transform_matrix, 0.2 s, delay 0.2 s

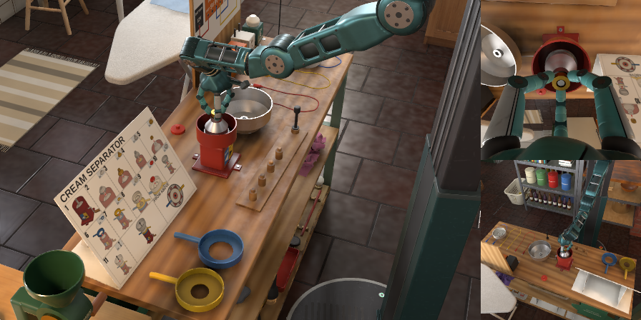R 524 -241 204, 0 0 -100, 73 69 0, 27, tips 0 -21 153, 19 11 153, -19 11 152. Base. Camera 309 1237 1290, 7 -76 -65, -99 -11 1
matrix: -0.688 0.725 -0.003 0.524 0.725 0.688 -0.002 -0.241 0.001 -0.004 -1.000 0.204; gripper: 0.027; thumb: 0.000 -0.021 0.153; index: 0.019 0.011 0.153; middle: -0.019 0.011 0.152
base: 0.000 0.000 0.000

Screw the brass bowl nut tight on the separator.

matrix: -0.974 0.227 0.000 0.525 0.227 0.974 0.000 -0.240 0.000 0.000 -1.000 0.203; gripper: 0.033; thumb: 0.000 -0.026 0.152; index: 0.022 0.013 0.152; middle: -0.023 0.012 0.152
